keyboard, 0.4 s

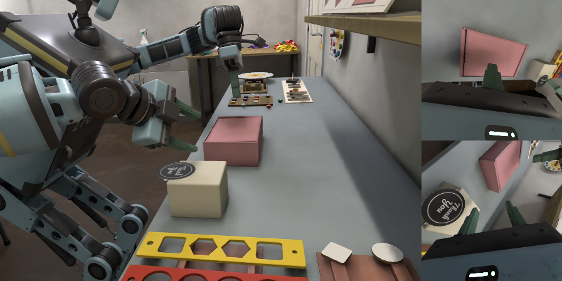R -52 206 598, 61 56 56, 14 -77 62, 60. L 59 199 874, 7 94 -33, -19 -31 -93, 0. Base. Camera 349, -2 36 93, 100 7 0

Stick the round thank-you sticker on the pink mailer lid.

R> a61 f11 s52 i15 q3 j1 x16
